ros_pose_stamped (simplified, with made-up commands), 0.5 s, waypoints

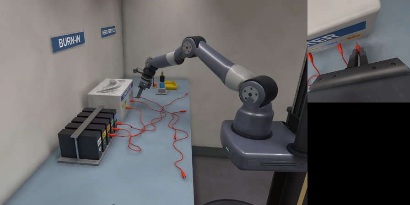R 581 -492 64, 39 -4 -92, -9 -100 0, 9. Camera 446 864 557, 3 -93 -37, -100 -3 1
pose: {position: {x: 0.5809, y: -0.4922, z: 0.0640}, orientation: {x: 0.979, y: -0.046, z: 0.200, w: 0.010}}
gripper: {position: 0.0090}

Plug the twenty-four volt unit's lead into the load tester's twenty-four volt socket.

pose: {position: {x: 0.5881, y: -0.4938, z: 0.0619}, orientation: {x: 0.979, y: -0.047, z: 0.200, w: 0.010}}
gripper: {position: 0.0000}
